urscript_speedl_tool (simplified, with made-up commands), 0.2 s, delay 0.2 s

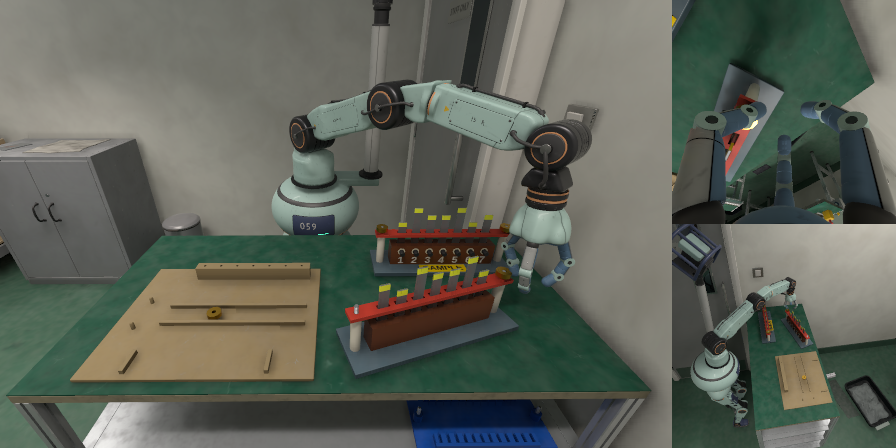R 370 367 473, 7 99 -8, 31 -10 -94, 46, tips 0 -31 146, 27 15 147, -26 16 146. Base. Camera 493, 0 47 88, 100 0 0

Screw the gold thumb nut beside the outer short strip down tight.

speedl(in_tool([-0.057, -0.070, -0.011, 0.00, 0.00, 0.00]), a=5)
rq_move(174)
set_thumb([0.000, 0.000, 0.000])
set_index([0.000, 0.000, 0.000])
set_middle([0.000, 0.000, 0.000])
set_base([0.001, -0.003, 0.00])
